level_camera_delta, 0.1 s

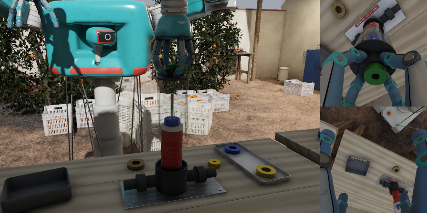R -389 -41 820, 0 100 1, 100 0 -5, 126, tips 0 -73 123, 72 0 123, 0 72 123, -72 0 123. L 30 75 600, 0 100 1, 93 0 36, 28, tips 0 21 122, 21 0 122, 0 -21 122, -20 0 121. Base. Camera 386, 0 26 97, 100 0 0

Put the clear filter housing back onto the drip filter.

R500501500 L499524500500500500485t500469478i458500464m500541465r540500467 B500500500
